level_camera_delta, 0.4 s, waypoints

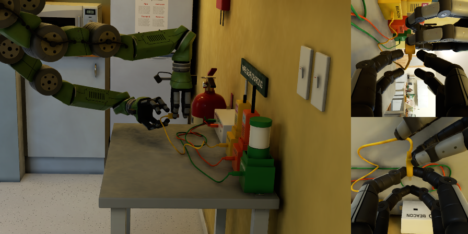R 30 446 1722, 1 100 0, -15 0 99, 3, tips 18 -8 145, 18 10 146, -18 5 145, -18 -4 145. L -30 454 1721, 62 -3 -78, -4 -100 0, 20, tips 18 19 146, 18 -18 146, -18 -17 146, -18 17 146. Base. Camera 552, 1 26 97, 100 -3 0

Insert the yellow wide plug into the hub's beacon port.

R500500500500500500497t500530479i502456466m500459466r500541465 L508499491500500499503t500501501i500498501m500496501r500503501 B500500500
